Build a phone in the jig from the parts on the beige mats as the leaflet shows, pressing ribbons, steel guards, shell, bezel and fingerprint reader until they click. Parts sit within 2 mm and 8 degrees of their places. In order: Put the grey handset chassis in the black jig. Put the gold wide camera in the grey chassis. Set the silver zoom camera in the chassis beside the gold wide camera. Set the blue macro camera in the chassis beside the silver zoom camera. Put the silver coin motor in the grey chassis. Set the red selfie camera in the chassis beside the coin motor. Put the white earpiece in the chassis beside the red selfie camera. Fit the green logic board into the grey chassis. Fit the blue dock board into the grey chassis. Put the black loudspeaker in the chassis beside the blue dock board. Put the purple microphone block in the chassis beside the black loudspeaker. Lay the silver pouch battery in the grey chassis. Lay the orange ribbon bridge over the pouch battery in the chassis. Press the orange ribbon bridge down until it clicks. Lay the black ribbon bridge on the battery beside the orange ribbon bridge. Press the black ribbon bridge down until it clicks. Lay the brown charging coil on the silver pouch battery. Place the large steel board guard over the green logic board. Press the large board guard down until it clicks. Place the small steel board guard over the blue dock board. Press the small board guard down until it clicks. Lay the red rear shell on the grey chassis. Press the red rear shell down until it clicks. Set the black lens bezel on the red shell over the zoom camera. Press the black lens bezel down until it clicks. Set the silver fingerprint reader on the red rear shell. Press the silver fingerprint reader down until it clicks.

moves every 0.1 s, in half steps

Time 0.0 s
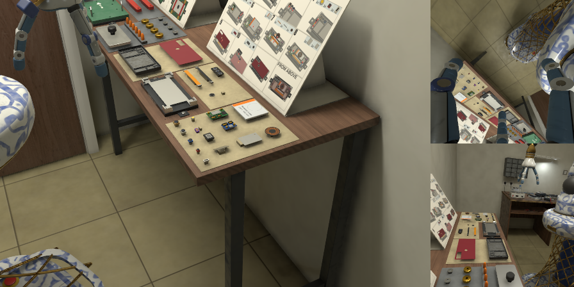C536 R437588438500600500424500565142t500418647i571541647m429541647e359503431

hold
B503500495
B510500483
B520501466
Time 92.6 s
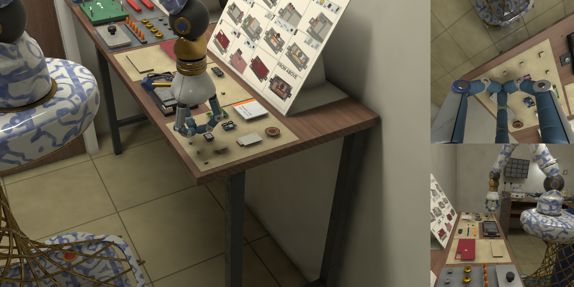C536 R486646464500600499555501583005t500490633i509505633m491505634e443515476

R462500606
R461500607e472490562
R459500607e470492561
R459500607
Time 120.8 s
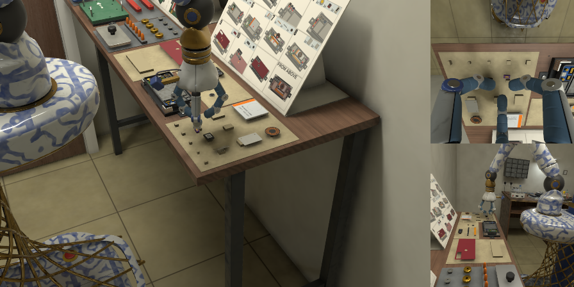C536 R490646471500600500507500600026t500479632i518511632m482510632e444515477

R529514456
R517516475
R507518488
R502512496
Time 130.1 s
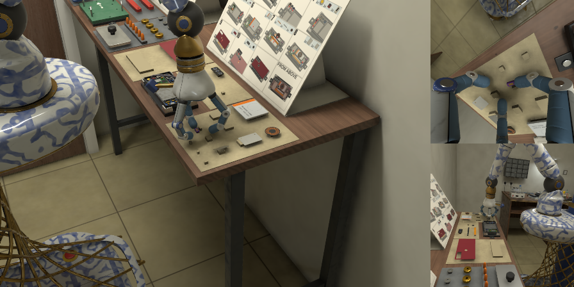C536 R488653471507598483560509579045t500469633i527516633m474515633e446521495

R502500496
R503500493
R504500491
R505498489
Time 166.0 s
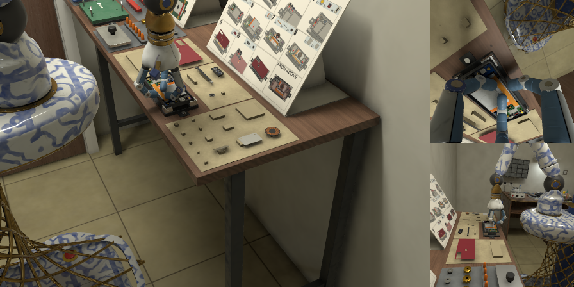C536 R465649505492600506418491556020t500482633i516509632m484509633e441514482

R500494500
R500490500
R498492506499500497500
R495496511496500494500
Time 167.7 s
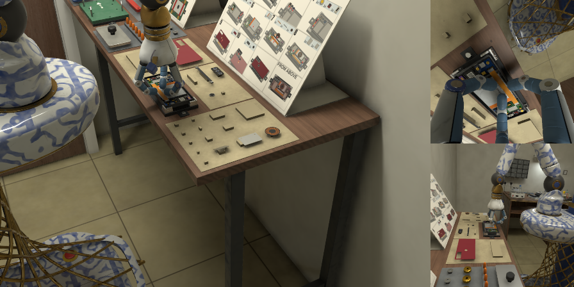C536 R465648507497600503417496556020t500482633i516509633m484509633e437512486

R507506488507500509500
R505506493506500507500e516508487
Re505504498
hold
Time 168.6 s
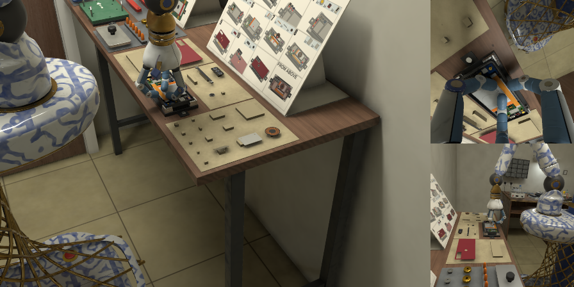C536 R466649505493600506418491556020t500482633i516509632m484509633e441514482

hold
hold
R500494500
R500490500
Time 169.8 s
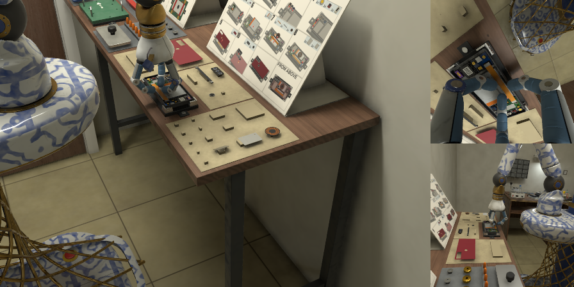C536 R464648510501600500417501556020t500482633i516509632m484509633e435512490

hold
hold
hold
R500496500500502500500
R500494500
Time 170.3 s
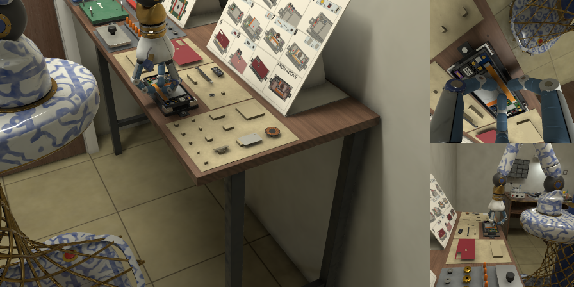C536 R464648510501600500418501557020t500482633i516509632m484509633e435512491

R499492502498504499500
R497490503498504499500t500497500i502502500m498502500
R493488506498504499500t500491500i507504500m493505500
R491488507498506499500t500486500i512507500m488507500
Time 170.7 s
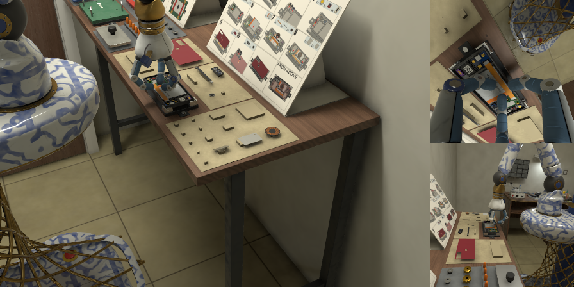C536 R463646510501600499419502559026t500478633i518510632m482511633e432510491

R489490511t500486505i515508507m485508507
R486492513498504499500t500488508i512507508m488507508
R483496515496504498500m493504506
R483500515496506498500
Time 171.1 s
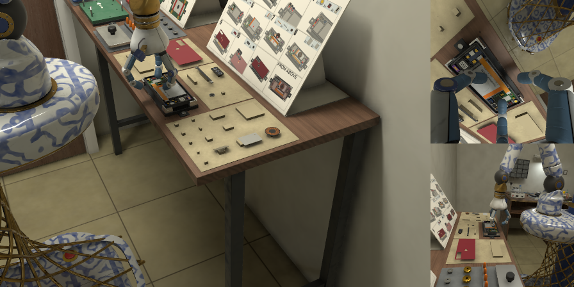C536 R460645513502600497421504562060t500462640i533519640m467519640e429509493

R486504513
R489504511498504499500
R490506509498504499500
R492506510498504499500
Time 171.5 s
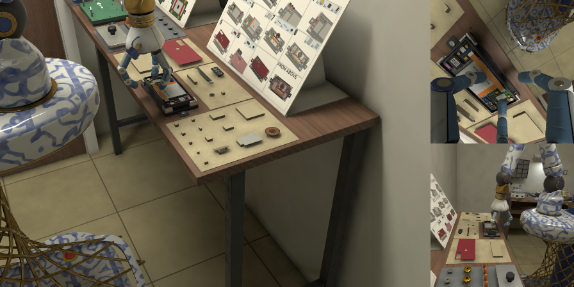C536 R458645515503600495423505564061t500462641i534519640m467519641e427510496

R496508505498506499500
R497508501
R499506502500504500500
hold
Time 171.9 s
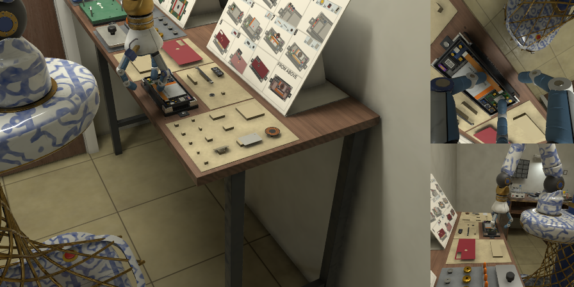C536 R457647516503600494426506567061t500462641i534519640m467519641e428511499

R500500500
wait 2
R500500500
R500500500497500501500
R500504500
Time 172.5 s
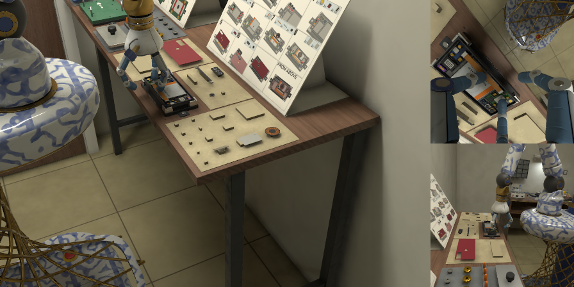C536 R457647516503600494426506567061t500462641i534519640m467519641e428511499

R500508500
R500510500
R499510497
R499514497
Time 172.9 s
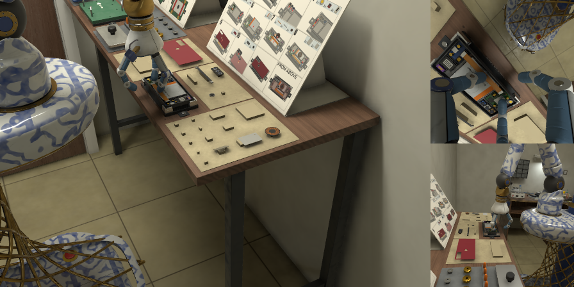C536 R457648516503600494426506567061t500461641i534519640m467519639e429511500

R499518497
R498520499m498500502
R498522499499500502500m498500503
R499522497
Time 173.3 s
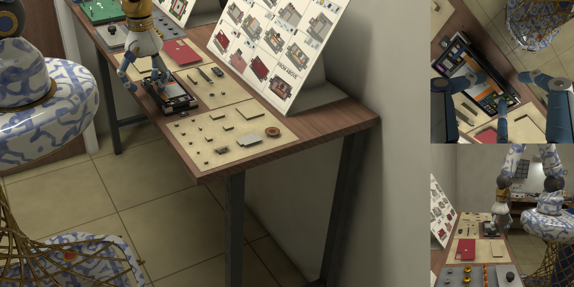C536 R457648516504600494426507567061t500461640i534519640m467519638e428511500

R499522497
Rm497500504
Rt500500502m497500505
hold
R498524499m496500505
R499528497t500500502m496500505
hold
Rt500500503m495500506
hold
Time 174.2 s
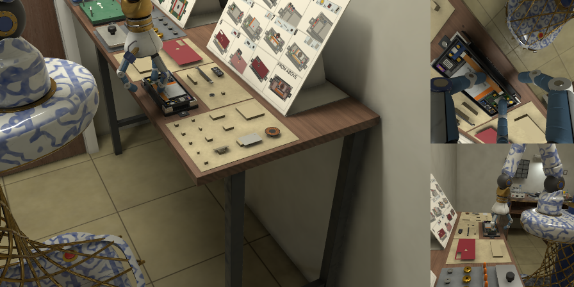C536 R457648516505600495426507567061t500461640i534519640m468519639e428511500

Rm494500506
hold
R499522497
R499514497t500501502m493501506
R499504497t500501501
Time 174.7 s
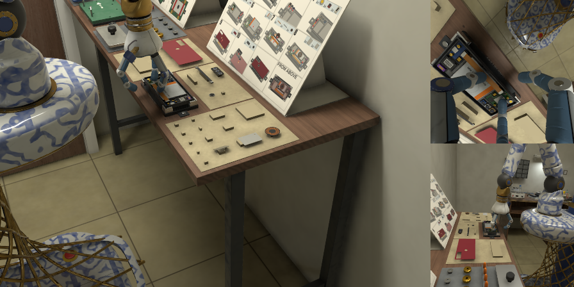C536 R457648516505600495426507567060t500462641i534519640m468519641e428511500

R499496497
R501492498m493502503
R502490501t500500499
Rt500499499m498501499
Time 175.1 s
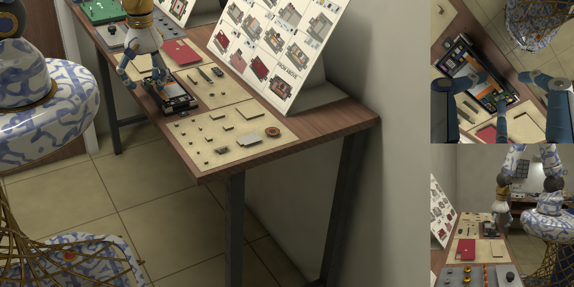C536 R457646516503600494426506567064t500462642i534519640m461520645e427510498

Rm504499497
Rm505499496
hold
hold
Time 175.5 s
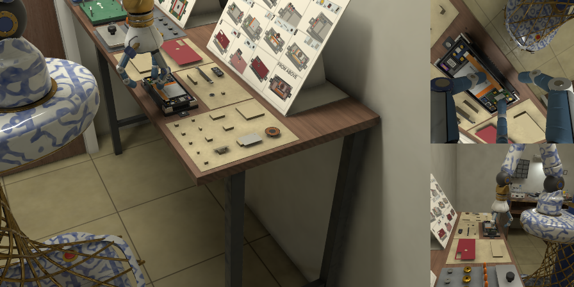C536 R457646516503600494426506567062t500461641i534519640m466519641e427510498

R504500495501500503500
R508498490505500504500
R514500482507500505500
R518500477508500506500
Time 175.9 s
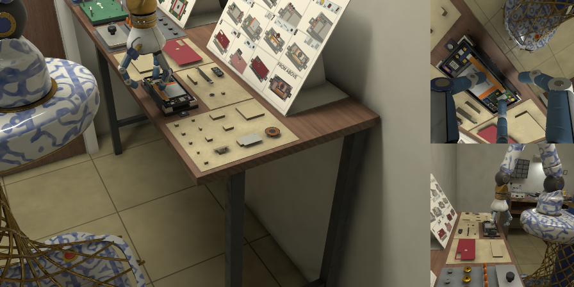C536 R458645514500600496426503567062t500461641i534519640m466519641e429510495

R519502480508500506500
R517502481508500506500
R513502484508500506500
R512502488508502506500
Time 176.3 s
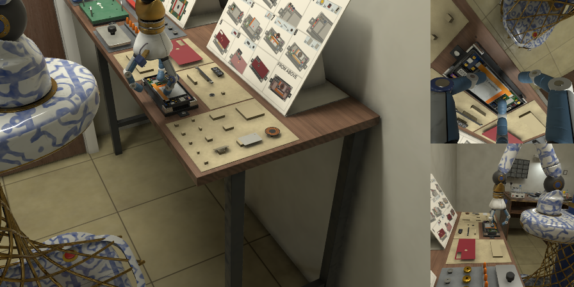C536 R462646510496600502426496567062t500461641i534519640m466519641e434511488

R508504492508502506500
R503506497507500505500
hold
hold
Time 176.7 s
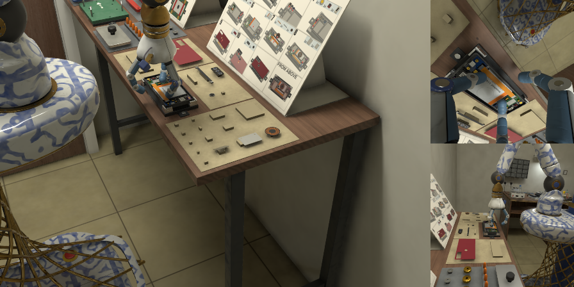C536 R463647509493600507427490567061t500462641i534519640m466519641e437512484

hold
R498502499
R496502498
hold
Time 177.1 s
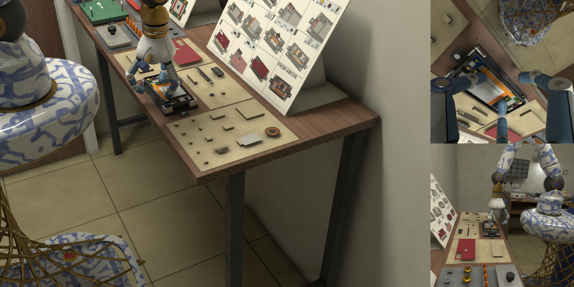C536 R462647509493600506426491567061t500462640i534519640m466519641e437511484

hold
R498496499t500499500
R500492500498500499500
R504496502492500492500
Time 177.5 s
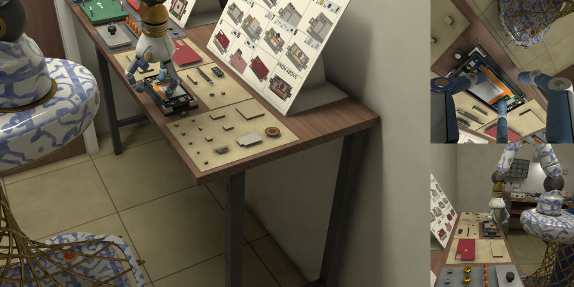C536 R462646509494600505426492567062t500461641i534519640m466519641e436511484

R508504506487500486500
R507504505490500487500
hold
hold
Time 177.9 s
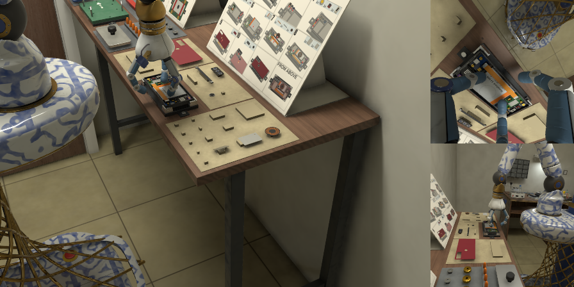C536 R464646509501600500426500567062t500461640i534519640m466519641e433511490

hold
hold
R499490502498500499500
R495482507496500498500
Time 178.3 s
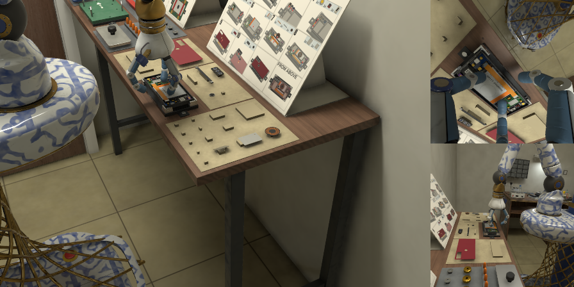C536 R464645510501600499426501567062t500461640i534519640m466519641e432510490

R481482518496500498500
R469490526496500500500
R469504526494500500500
R475518522494500500500
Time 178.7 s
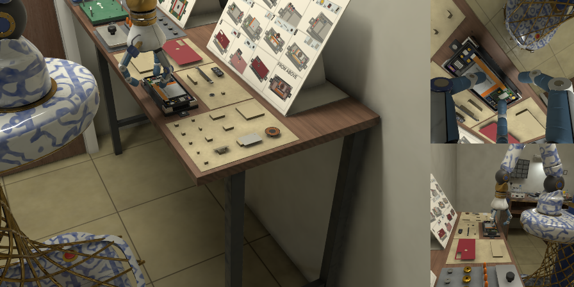C536 R458644515502600495426505567062t500461640i534519640m466519641e427509494

R486520513496500498500
R496516505498500499500
R498510499
hold
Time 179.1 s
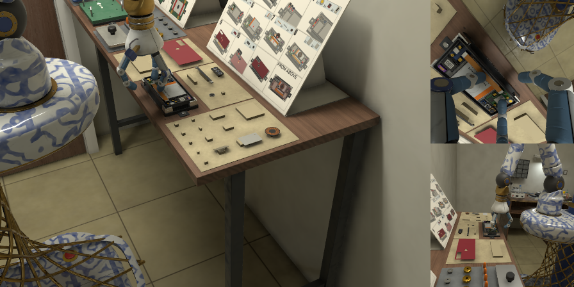C536 R457647516502600494426506567062t500461640i534519640m466519641e429511498

R500500500
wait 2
R500504500
R500508500
R500508500
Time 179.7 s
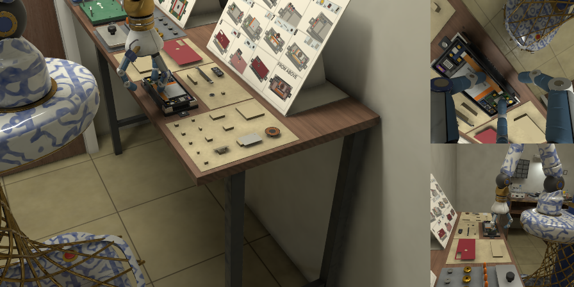C536 R457648516502600494426506567062t500461640i534519640m467519640e429511499

R501510498t500501500
R501514498
R498516499
R498520499
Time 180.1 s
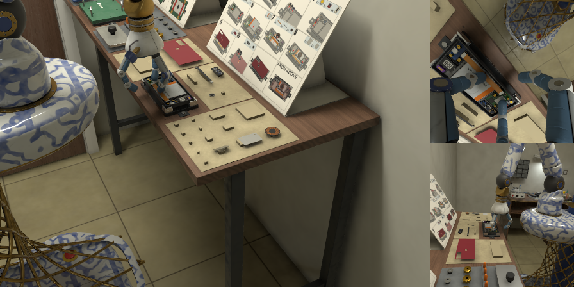C536 R457648516503600494426506567061t500461640i534519640m467520639e429511499

R498522499m499499503
R498522499t500501502
hold
Rm498499504
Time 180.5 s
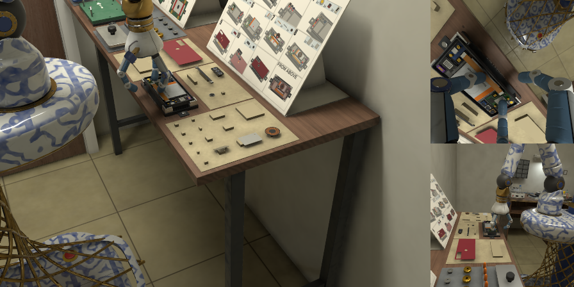C536 R457648516504600495427507567062t500461639i534519640m467520638e429511500

Rm498499504
Rt500501503m498499505
R499526497
R499528497m497499505
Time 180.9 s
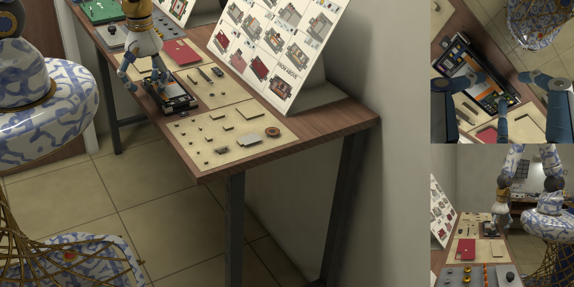C536 R457648516505600495427507567061t500461640i534519640m467520639e429511500

Rt500501502
hold
Rm496499505
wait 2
R499522497t500502502
R499514497m495499505
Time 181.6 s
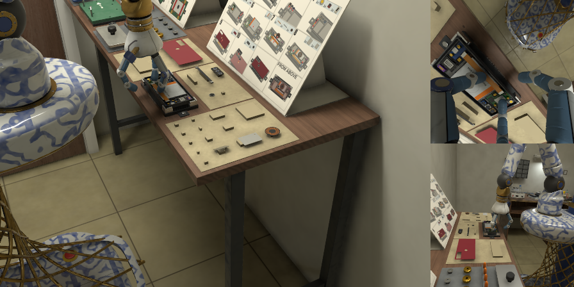C536 R457648516505600495426507567061t500461641i534519640m467519640e428511499

R499504497
R499496497
R500492500497500503500t500501500m495499503
R502490501t500499499
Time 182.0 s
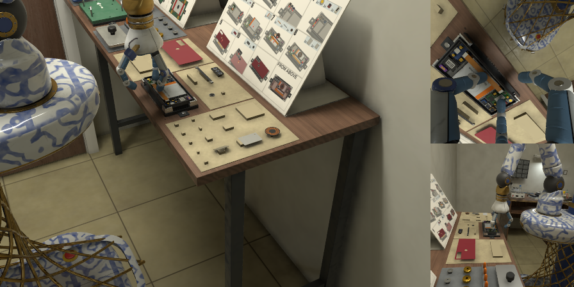C536 R457646516503600494426506567062t500463642i534519640m463518644e428510498

R502492501m500500499
Rt500499499m503501497
Rm504501496
hold
hold
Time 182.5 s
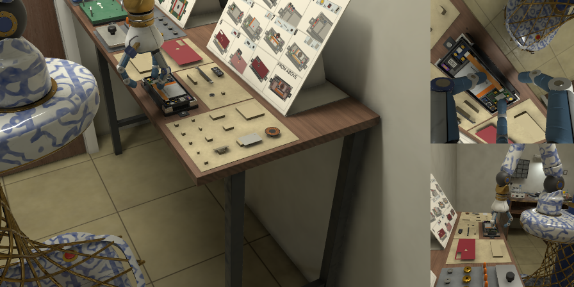C536 R457646516503600493426506567061t500462641i534519640m466519641e427510497

R501500492504500502500
R503500482507500505500
R507500473508500506500
R511502470510500507500
